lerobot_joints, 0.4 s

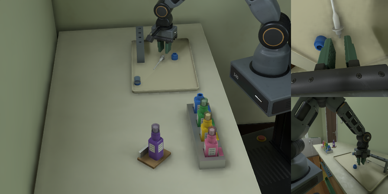R joints 39 28 108 0 44 -81, 401 -274 48, -1 0 -100, 68 -74 -1, 21. Torso joints 408. Base. Camera 1086 1373 1082, -27 -76 -58, -93 36 -3
{"j1.pos": 38.6, "j2.pos": 27.8, "j3.pos": 108.1, "j4.pos": -0.4, "j5.pos": 44.5, "j6.pos": -81.0, "grip.pos": 22, "t1.pos": 408.0, "forward.pos": 0.0, "left.pos": 0.0, "turn_left.pos": 0.0}

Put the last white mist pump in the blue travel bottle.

{"j1.pos": 38.8, "j2.pos": 31.4, "j3.pos": 108.3, "j4.pos": -0.5, "j5.pos": 40.7, "j6.pos": -81.6, "grip.pos": 22, "t1.pos": 408.0, "forward.pos": 0.0, "left.pos": 0.0, "turn_left.pos": 0.0}
